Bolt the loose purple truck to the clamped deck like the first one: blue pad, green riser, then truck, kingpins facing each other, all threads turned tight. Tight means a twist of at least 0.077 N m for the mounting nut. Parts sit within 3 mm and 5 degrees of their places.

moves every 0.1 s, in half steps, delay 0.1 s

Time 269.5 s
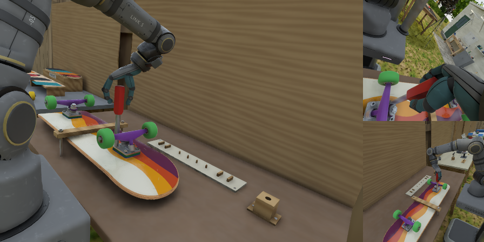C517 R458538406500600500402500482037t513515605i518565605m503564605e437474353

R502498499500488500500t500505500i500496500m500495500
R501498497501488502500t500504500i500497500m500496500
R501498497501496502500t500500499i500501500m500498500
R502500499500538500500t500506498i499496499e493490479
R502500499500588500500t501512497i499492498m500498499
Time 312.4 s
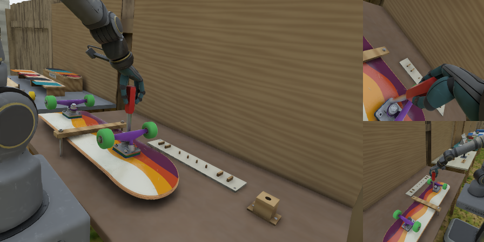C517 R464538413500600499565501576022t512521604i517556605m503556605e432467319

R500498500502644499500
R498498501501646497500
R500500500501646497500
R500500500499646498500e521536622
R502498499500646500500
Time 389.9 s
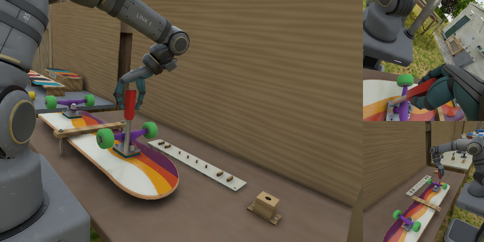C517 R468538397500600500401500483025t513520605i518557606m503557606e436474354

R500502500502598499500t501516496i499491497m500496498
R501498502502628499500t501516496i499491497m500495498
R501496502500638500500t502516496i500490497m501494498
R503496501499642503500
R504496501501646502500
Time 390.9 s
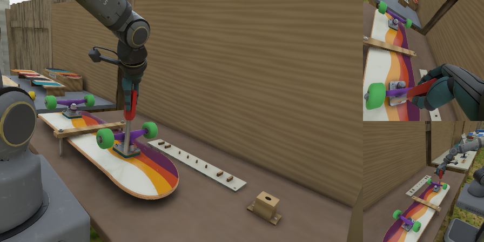C517 R468538396501600499509501600023t512521604i518556605m504557605e436470304

R503500501503636501500
R501498502502638499500
R501496502500644500500
R501496504500648500500
R503496503502650499500
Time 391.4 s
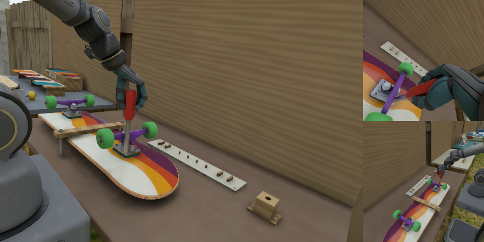C517 R468538396499600498589501545023t512521604i518556605m504557605e415470312

R503498501501650497500
R504500499501652497500
R502498499501652497500t503516496
R502498499501648497500
R502498499499610498500
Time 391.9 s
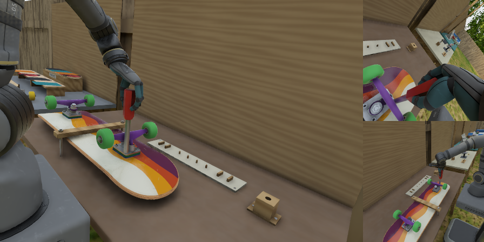C517 R468538397499600501580501440023t513521604i518556605m504557605e436468333

R499502498497562499500
R497500499497524499500
R499500498
hold
hold
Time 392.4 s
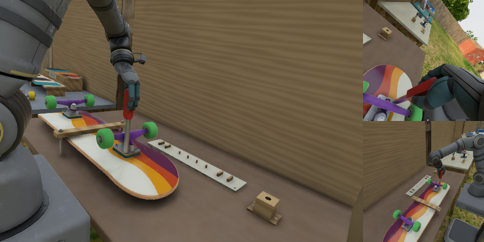C517 R468538397500600500551500414023t513521604i518556605m504557605e451472342

Rt501510498i499494499m500497499
R502500499500498500500t500502500i500499500m500499500
Rt500499500i500501500m500501500
R502500499500490500500t500499500i500501500m500501500
R504500499501452502500t500498500i500502500m500502500
R506498498501406502500t500498500i500502500m500503500
R503494497500374500500t500494500i500506500m500506500
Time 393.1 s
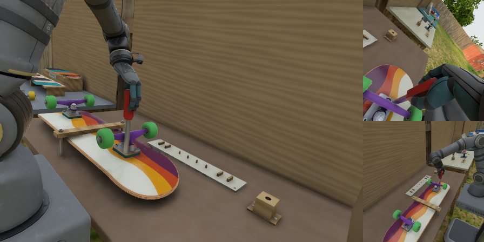C517 R468538397499600500564501423028t513519605i518559605m504559605e450472340

R499490498499362498500t500495500e298488413
R500494500499358498500
R501498502500354500500
R503500501502352499500
R504502501502352499500
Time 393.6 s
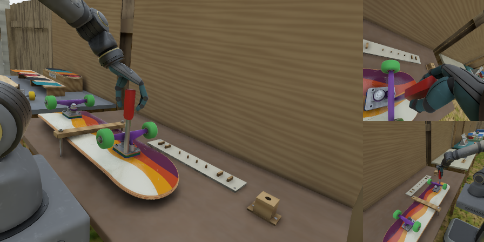C517 R468538396499600499599502514038t513514605i518564605m504565605e416469323

R505502502504356499500
R505502502502362499500
R505500502501366497500
R504500501499368498500
R504496501500364500500
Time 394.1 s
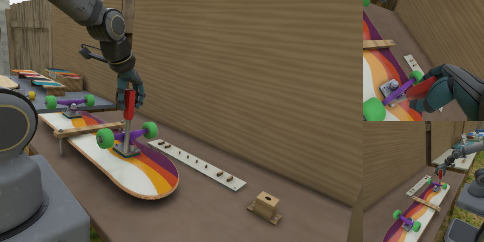C517 R467538397500600499539501592038t513514605i518564605m504565605e423470305

R504494501500360500500
R503496503502354499500
R501498502503352501500
R501502502503352501500
R502502499504352499500
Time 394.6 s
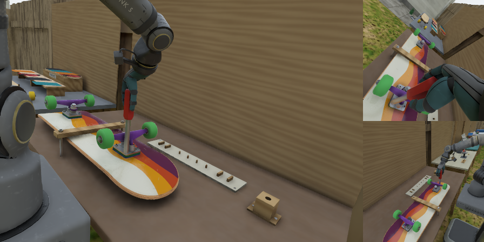C517 R467538397500600498440501580038t513514605i518564605m504565605e441468315

R502502499504352499500
R501502497503356501500
R503502497499394504500
hold
R503500497499480503500
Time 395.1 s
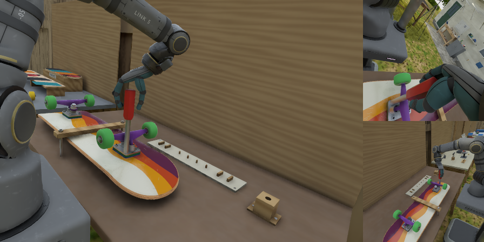C517 R468538397500600501400500496038t513514605i518564605m504565605e435473350

hold
hold
hold
R502500499500498500500t500507500i500495500m499495500
R502500499500496500500
R502500499499494498500i500495500m500495500
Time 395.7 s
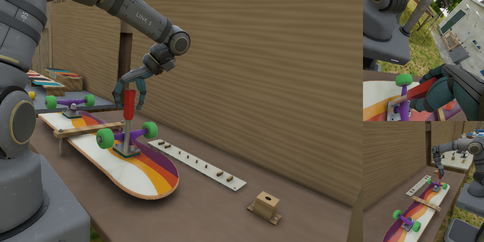C517 R468538397500600500400500491033t513517605i518562605m503562605e436474353

R500500500499494498500t500505500i500495500m500494500
R500500500500494500500t500503499i500498499m500498499
R500500500500502500500t500509498i499495499m500497499
R502502499500544500500t501515496i499492498m500496498e495490479
R500502500500592500500t501516495i499490497
